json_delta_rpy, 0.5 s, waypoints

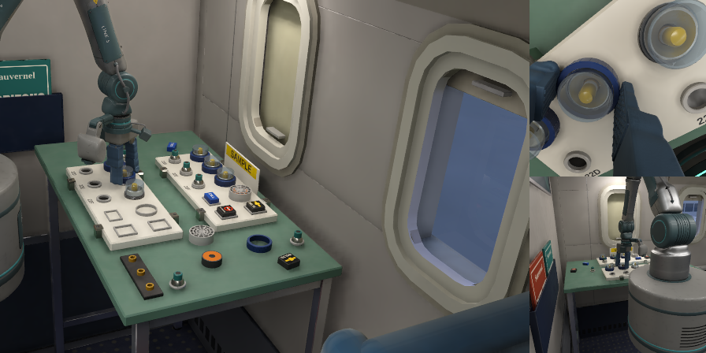R 420 57 41, 0 0 -100, -78 -63 0, 56. Base. Camera -18 -1403 755, 47 78 -41, 88 -47 9

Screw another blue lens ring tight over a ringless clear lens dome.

{"arm": {"position": {"x": 1.1, "y": 33.5, "z": 0.0}, "rotation": {"roll": -0.1, "pitch": -0.2, "yaw": -68.6}, "grip": 0.58}, "base": {"forward": 0.5, "left": 0.2, "turn_left": 0.0}}
